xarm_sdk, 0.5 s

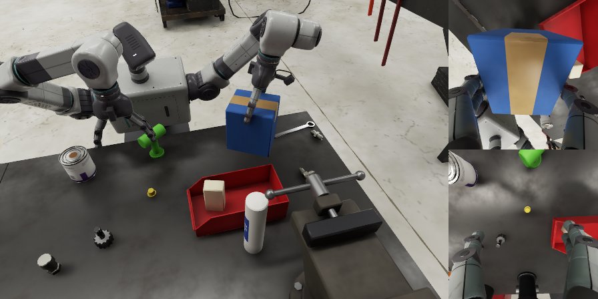R 551 -33 1150, 0 0 -100, 0 100 0, 126, tips 0 -75 146, 12 74 147, -12 74 147. L 519 346 1171, -11 -18 -98, 86 -52 -1, 113, tips 0 65 147, 12 -65 147, -12 -65 147. Camera 1171 126 1674, -69 13 -71, 22 97 -3
right.set_servo_cartesian([551.3, -33.0, 1150.4, -179.8, -0.1, 180.0])
right.set_gripper_position(850)
right.move_thumb(0.0, -74.9, 145.6)
right.move_index(11.5, 73.6, 146.7)
right.move_middle(-11.5, 73.6, 146.7)
left.set_servo_cartesian([518.8, 345.5, 1171.1, -179.7, 12.3, 58.9])
left.set_gripper_position(761)
left.move_thumb(0.0, 65.5, 146.5)
left.move_index(11.5, -64.7, 146.6)
left.move_middle(-11.5, -64.5, 146.9)

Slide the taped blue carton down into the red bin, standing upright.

right.set_servo_cartesian([551.0, -33.7, 1150.6, -179.9, 0.0, 180.0])
left.set_servo_cartesian([624.6, 321.2, 1180.9, -180.2, 11.8, 79.5])
left.set_gripper_position(661)
left.move_thumb(0.0, 47.5, 149.1)
left.move_index(11.5, -48.6, 148.8)
left.move_middle(-11.5, -48.5, 149.1)
